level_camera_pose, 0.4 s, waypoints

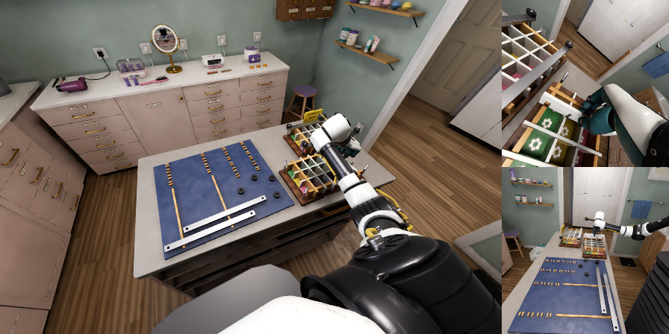R 387 561 561, 2 100 1, 94 -3 34, 1, tips 15 38 125, 24 53 126, 6 55 125, -10 43 56, -22 42 51. Base. Head -26 48. Camera 674, 0 75 67, 100 0 0
R597640390502600501594497534001t500500500i500500500m500500500r500500500l500500500 B500500500 E500500

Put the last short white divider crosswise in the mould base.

R597644390502600501594497534000t502516494i497490496m500493497
